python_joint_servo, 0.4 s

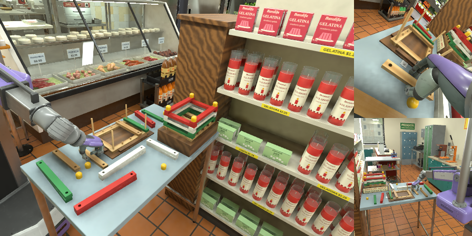R joints 6 76 115 39 -75 -93, 634 55 18, 0 0 -100, 23 97 0, 33, tips 15 23 122, 24 71 123, 6 72 123, -9 32 78, -18 32 70. Torso joints 704. Base. Camera 1197 -479 656, -29 81 -50, 92 39 9
arm.servo_j([0.101, 1.322, 0.115, 0.673, -1.300, -1.622])
arm.gripper.move(0.033)
arm.move_thumb(0.015, 0.023, 0.122)
arm.move_index(0.024, 0.071, 0.123)
arm.move_middle(0.006, 0.072, 0.123)
arm.move_ring(-0.009, 0.032, 0.078)
arm.move_little(-0.018, 0.032, 0.070)
torso.move(0.704)
base.move(0.000, 0.000, 0.000)

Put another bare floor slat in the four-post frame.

arm.servo_j([0.100, 1.319, 0.114, 0.672, -1.296, -1.624])
arm.gripper.move(0.028)
arm.move_thumb(0.015, 0.027, 0.122)
arm.move_index(0.024, 0.069, 0.123)
arm.move_middle(0.006, 0.067, 0.123)
arm.move_ring(-0.009, 0.031, 0.077)
